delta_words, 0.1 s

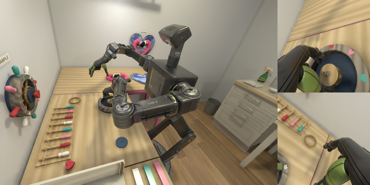R -231 411 848, 0 100 0, -94 0 -34, 96, tips 15 -12 123, 23 106 124, 6 106 125, -10 40 66, -21 39 60. L -128 553 756, 2 100 1, 79 -1 -61, 69, tips 15 -5 124, 24 -89 125, 6 -89 126, -10 -40 65, -21 -39 59. Base. Camera 609, 8 52 85, 99 -15 0

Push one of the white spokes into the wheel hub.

R right 0t500500500i500500500m500500500r500500501l500500500 L left 3 up 26 near 9 ccw 5 close 1t500500500i500500500m500500500r500500501l500500501
